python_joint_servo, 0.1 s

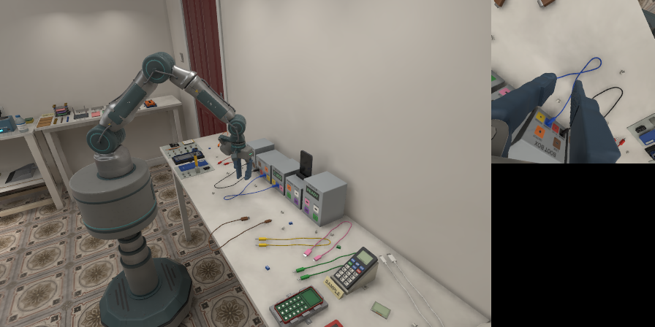R joints 32 40 96 0 44 -63, 529 -312 118, -1 1 -100, -51 86 1, 30. Torso joints 224. Base. Camera 34 -1321 776, 41 78 -47, 87 -49 -5
arm.servo_j([0.560, 0.704, 1.671, 0.003, 0.767, -1.094])
arm.gripper.move(0.030)
torso.move(0.224)
base.move(0.000, 0.000, 0.000)

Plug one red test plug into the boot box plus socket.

arm.servo_j([0.559, 0.701, 1.675, 0.003, 0.760, -1.094])
base.move(-0.032, 0.029, 0.000)
